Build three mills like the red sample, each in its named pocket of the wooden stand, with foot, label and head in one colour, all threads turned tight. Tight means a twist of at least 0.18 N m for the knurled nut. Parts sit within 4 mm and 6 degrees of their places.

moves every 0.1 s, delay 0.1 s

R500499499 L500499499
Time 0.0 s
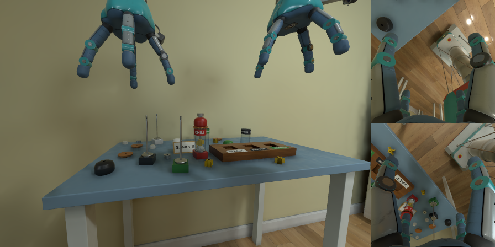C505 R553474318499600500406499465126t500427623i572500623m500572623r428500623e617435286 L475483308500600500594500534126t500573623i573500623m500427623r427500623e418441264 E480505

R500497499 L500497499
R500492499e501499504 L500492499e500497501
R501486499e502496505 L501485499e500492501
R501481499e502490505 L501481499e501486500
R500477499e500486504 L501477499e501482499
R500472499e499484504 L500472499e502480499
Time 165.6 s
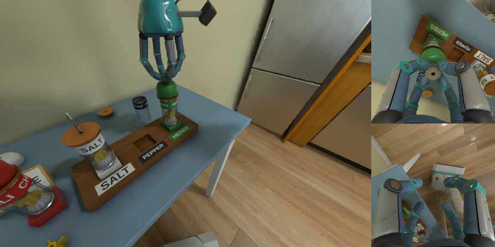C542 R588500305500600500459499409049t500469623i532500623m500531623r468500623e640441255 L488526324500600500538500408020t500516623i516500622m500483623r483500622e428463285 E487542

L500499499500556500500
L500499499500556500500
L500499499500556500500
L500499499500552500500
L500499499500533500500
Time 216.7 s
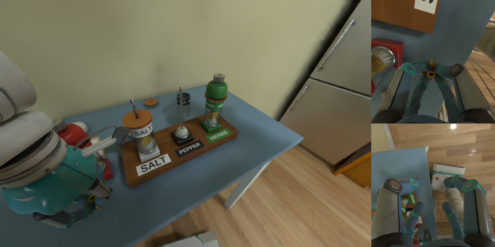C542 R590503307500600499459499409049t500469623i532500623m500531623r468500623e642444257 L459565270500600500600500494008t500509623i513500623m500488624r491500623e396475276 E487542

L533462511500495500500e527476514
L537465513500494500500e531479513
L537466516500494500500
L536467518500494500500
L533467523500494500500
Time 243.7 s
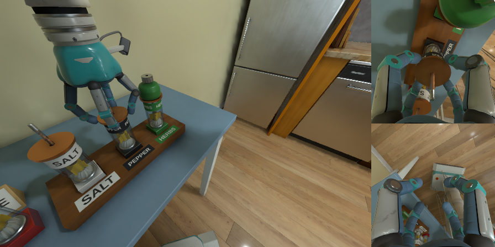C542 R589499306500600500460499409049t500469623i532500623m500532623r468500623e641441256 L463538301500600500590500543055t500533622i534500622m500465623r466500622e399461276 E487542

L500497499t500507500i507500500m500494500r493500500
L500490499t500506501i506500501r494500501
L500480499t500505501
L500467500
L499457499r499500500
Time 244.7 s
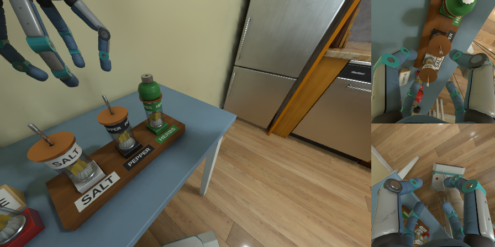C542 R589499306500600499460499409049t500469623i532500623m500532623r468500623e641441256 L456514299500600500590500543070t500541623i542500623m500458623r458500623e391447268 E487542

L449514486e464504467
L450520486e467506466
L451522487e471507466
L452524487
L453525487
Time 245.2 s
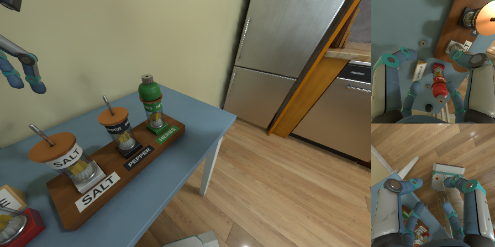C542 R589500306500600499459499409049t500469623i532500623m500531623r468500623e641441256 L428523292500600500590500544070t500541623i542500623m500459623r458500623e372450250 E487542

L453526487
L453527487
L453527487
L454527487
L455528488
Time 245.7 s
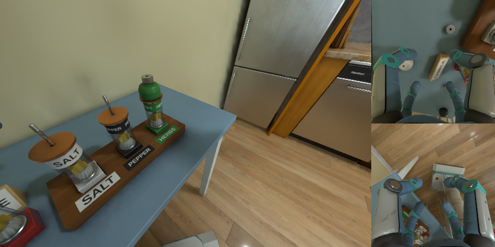C542 R589499306500600499460499409049t500469623i532500623m500532623r468500623e641441256 L406536286501600500590500544070t500541623i542500623m500459623r458500623e362455233 E487542

L456529488
L458530488e496506487
L463529490
L474523493
L486517496
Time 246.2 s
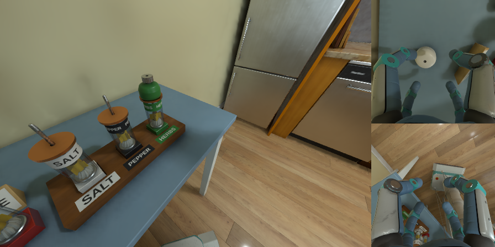C542 R589499306500600499460499409049t500469623i532500623m500532623r468500623e642441256 L380554280501600500590499543070t500541623i542500623m500459623r458500623e358459223 E487542

L495509498
hold
L500499500
hold
L500500500t500499500i499500500m500501500r501500500
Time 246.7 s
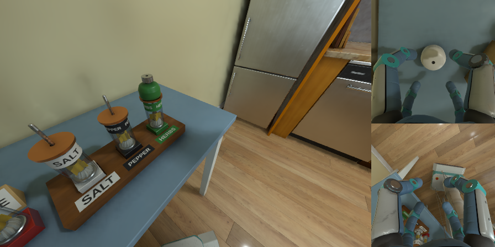C542 R589499306500600500459499409049t500469623i532500623m500532623r468500623e641441256 L376559279500600500590499544070t500541623i542500623m500459623r458500623e358461223 E487542

L501506500t500495499i493500499m500507499r507500499
L501513500t500499500i499500500m500501500r501500500
L500519499
L500521499
L501518499r499500500
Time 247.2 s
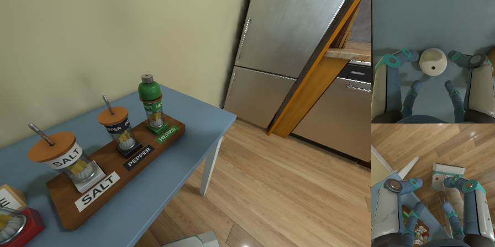C542 R589499306500600500460499409049t500469623i532500623m500532623r468500623e641441256 L376564279500600500590500544065t500539623i539500623m500461623r461500623e358464225 E487542

L500511500
L500505500
hold
hold
hold
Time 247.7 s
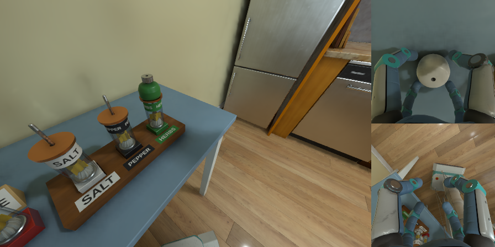C542 R589499306500600500460499409049t500469623i532500623m500532623r468500623e641441256 L376571279500600500590500544067t500540623i540500623m500460623r460500623e359468227 E487542

Lt500491500i492500500m500509500r508500500
L500498500500501500500t500488500i488500500m500512500r512500500
Lt500487500i488500500m500513500r512500500
Lt500494500i489500500m500506500r511500500
L500499499500499500500t500498499i498500499m500503499r502500499
Lt500493497i492500497m500510496r508500497
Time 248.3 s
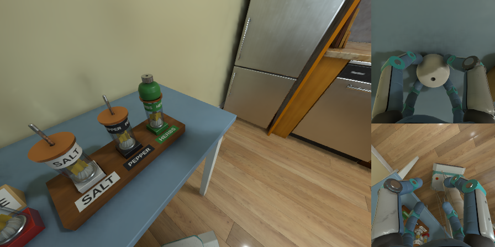C542 R589499306500600500460499409049t500469623i532500623m500532623r468500623e641441256 L376570279500600500590500543049t500531624i531500624m500468624r468500624e359468227 E487542

Lt500488496i486500495m500517494r515500495
L500498500t500486495i482500494m500519493r518500494
L501491500i483500494
L502482500
L508471500r517500494
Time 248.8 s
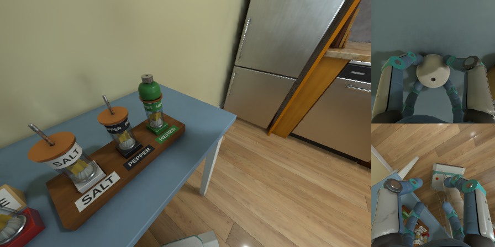C542 R589499306500600499460499409049t500469623i532500623m500532623r468500623e641441256 L376569279500600500590500544047t500530623i530500623m500469623r469500623e359467227 E487542

L516462500
L525458501
L532458501
L537459501e503483504
L540461501e505484510
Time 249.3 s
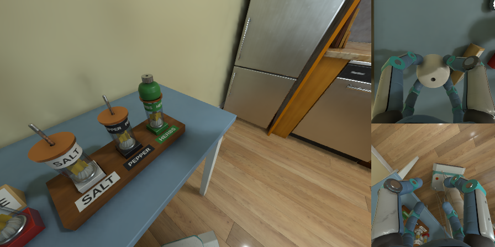C542 R589499306500600499460499409049t500469623i532500623m500532623r468500623e641441256 L386550279500600500590500544047t500530623i530500623m500469623r469500623e358459224 E487542

L542463501
L543465502
L544466501
L544466501
L544467501
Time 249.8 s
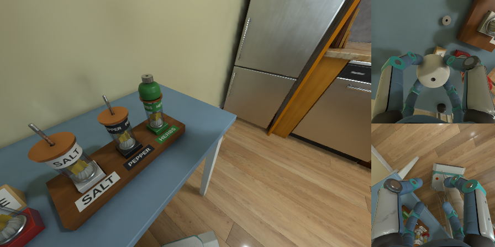C542 R589499306500600500460499409049t500469623i532500623m500532623r468500623e641441256 L409531280500600500590500543047t500530623i530500623m500469623r469500623e362452231 E487542

L545468502
L546468502e520485532
L546469502e524483533
L545472501e524485531
L541477501e526488529
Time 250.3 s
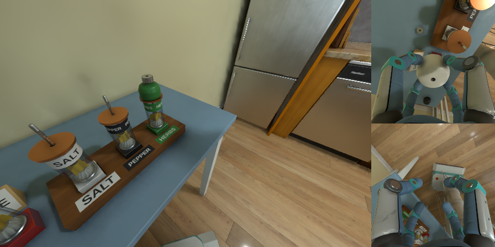C542 R589499306500600500459499409049t500469623i532500623m500532623r468500623e642441256 L433514281500600500590500543047t500530623i530500623m500469623r469500623e371445247 E487542

L531487501
L520497500
L510501499
hold
hold
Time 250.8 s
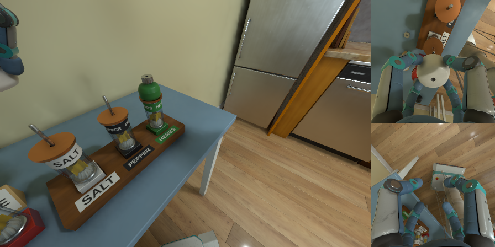C542 R589499306500600499460499409049t500469623i532500623m500532623r468500623e641441256 L448509281500600500590500544047t500530623i530500623m500469623r469500623e380442257 E487542

hold
L500506500
L500514500
L500521499
L500523499
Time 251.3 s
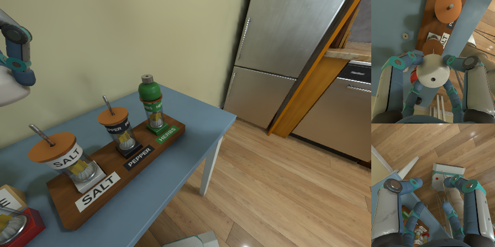C542 R589499306500600500460499409049t500469623i532500623m500531623r468500623e641441256 L448512282500600500590500544047t500530623i530500623m500469623r469500623e380444258 E487542

L500521499
L500516499
L500511500
L500506500
L500502499
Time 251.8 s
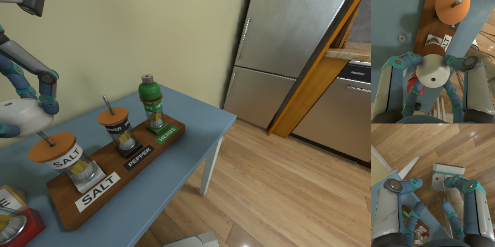C542 R589499306500600500460499409049t500469623i532500623m500532623r468500623e641441256 L448523282500600500590500544047t500530623i530500623m500469623r469500623e381450261 E487542

hold
hold
hold
L500505499
L500512500
L500517500
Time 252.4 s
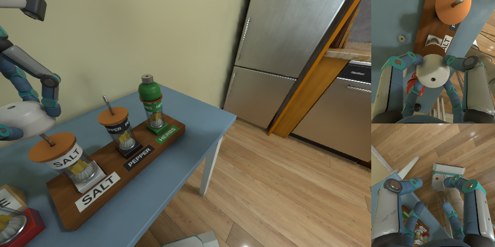C542 R589499306500600500460499409049t500469623i532500623m500532623r468500623e641441256 L448525281500600500590500544047t500530623i530500623m500469623r469500623e381451261 E487542

L500518499e502509504
L501514499
L501509499
L500505499
hold
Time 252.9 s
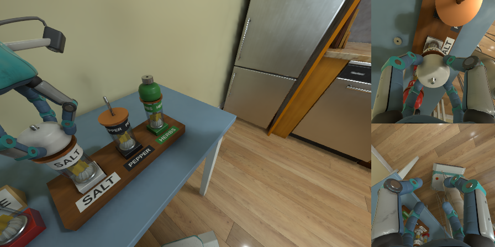C542 R589500306500600500459499409049t500469623i532500623m500531623r468500623e641441256 L448533281500600500590500543047t500530623i530500623m500469623r469500623e382456263 E487542

hold
Lt500491497i487500496m499514496r513500496
L500499500500501500500t500497499i496500499m500505499r505500499
Lt500501500i501500500m500499500r499500500
L500499500500500500500t500502500i502500500m500498500r498500500
Lt500503500i503500500m500497500r497500500
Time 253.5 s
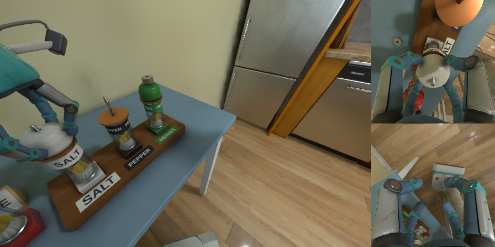C542 R589500306500600499460499409049t500469623i532500623m500532623r468500623e641441256 L448534282500600500590500543050t500531623i531500623m500468623r468500623e382456263 E487542

L500499499t500504500i504500500m500496500r496500500
L500494499t500508500i508500500m500492500r492500500
L500487499m500494500r494500500
L500479499
L500473499
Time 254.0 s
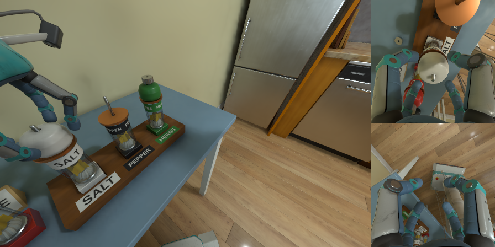C542 R589500306500600499460499409049t500469623i532500623m500532623r468500623e641441256 L448531281500600500590500543065t500539623i539500623m500461623r461500623e381455262 E487542

L500469500
L500468499
L500474499
L500482499
L500491500
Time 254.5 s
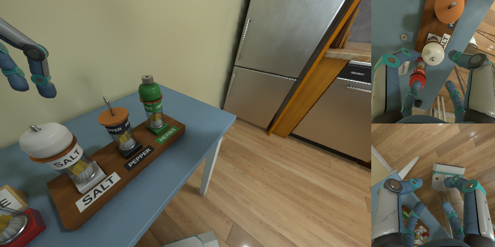C542 R589500306500600500460499409049t500469623i532500623m500531623r468500623e641441256 L448516281500600500590500543067t500540623i540500623m500460623r460500623e380447259 E487542

hold
hold
hold
B500500504
B498500515
B496500532
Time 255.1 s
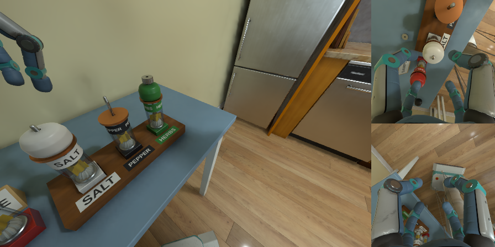C542 R589500306500600499460499409049t500469623i532500623m500532623r468500623e641441256 L448515282500600500590500543067t500540623i540500623m500460623r460500623e380446259 E487542

R499498498 L500498497 B495501547
R499498499 B494502558
R499499502 L499500500500499500500 B493503567
L499500500 B492504574
B492505573
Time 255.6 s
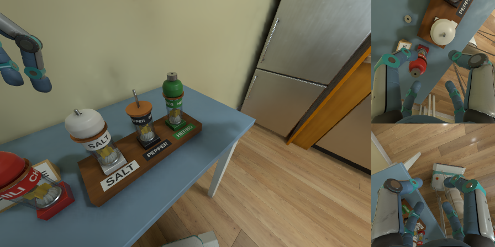C542 R585499308500600499461499408049t500469623i532500623m500532623r468500623e639441259 L444515280500600500589500545067t500540623i540500623m500460623r460500623e377445257 E487542

B493508569
B494509562
B495510550
B495512532
R501499499
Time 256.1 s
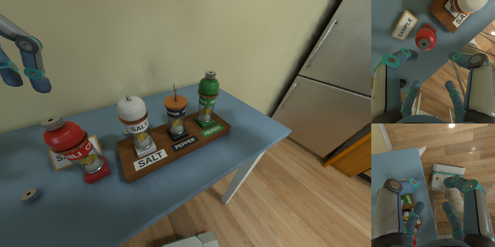C541 R586499308500600499461499408049t500469623i532500623m500532623r468500623e640441260 L446515281500600500589500545067t500540623i540500623m500460623r460500623e379445257 E487542

R502499498 L502498500500501500500
hold
hold
hold
hold
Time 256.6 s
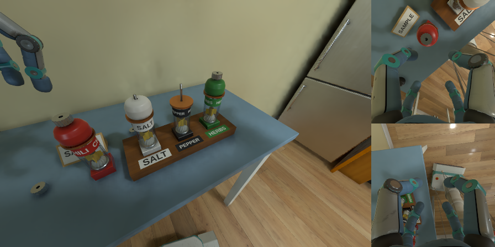C541 R588499307500600500460499409049t500469623i532500623m500532623r468500623e641441257 L447515282500600500590500543067t500540623i540500623m500460623r460500623e380445259 E487542

L494502499t500494500i494500500m500506500r506500500 B500500500
L486506497500499500500t500488500i488500500m500512500r512500500
L474512498500494500500t500488500i488500500m500512500r512500500
L467516495500491500500t500497499i496500499m500505499r504500499
L462520493500488500500t500493498i490500497m500510497r510500497
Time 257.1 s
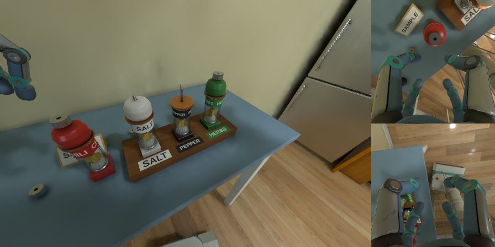C542 R590500310500600499461499408049t500469623i532500623m500531623r468500623e643441261 L443518284500600500588500547048t500530623i531500623m500469623r469500623e378447256 E487542

L460525495500487500500t500498500i498500500m500502500r502500500
L464533497500487500500t500494499i493500499m500508499r508500499
L471540497500486501500t500500501i501500501m500499501r499500501e489517486
L480545497500486501500t500498499i496500499m500504499r504500499e494521495
L486548498501486501500t500502501i502500501m500497501r497500501e497526500
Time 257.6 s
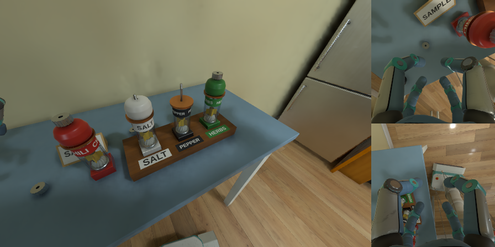C541 R588499307500600499460499408049t500469623i532500623m500532623r468500623e641441257 L422534279500600499575500566035t500525622i525500622m500476622r476500622e365455242 E487542

L491548498500487500500e500528504
L495543499500488500500
L498532499501491500500
L500521499501494500500
L500509500
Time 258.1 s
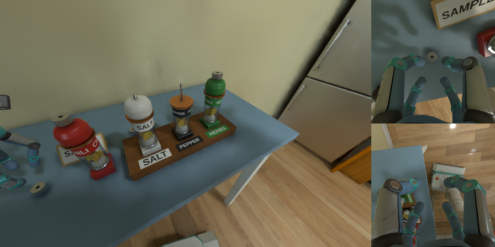C541 R588499307500600500460499408049t500469623i532500623m500532623r468500623e641441257 L418558279500600500558500581040t500527623i526500623m500474623r473500623e365468244 E487542

hold
hold
L500499499
L500500499
L499505498
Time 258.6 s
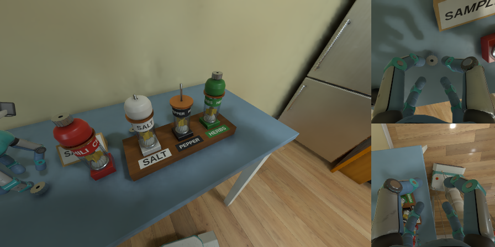C541 R588499307500600500460499408049t500469623i532500623m500532623r468500623e641441257 L418561279500600500556500583040t500527623i526500623m500473623r473500623e365470244 E487542

L499512498
L499518498
L499521499
L500517499
L500511499
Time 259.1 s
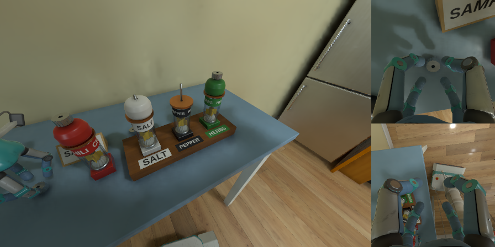C541 R588499307500600499460499408049t500469623i532500623m500532623r468500623e641441257 L417568279500600500556500583040t500527623i526500623m500473623r473500623e366475244 E487542

hold
hold
L501499500
hold
Lt500496500i496500500m500504500r504500500
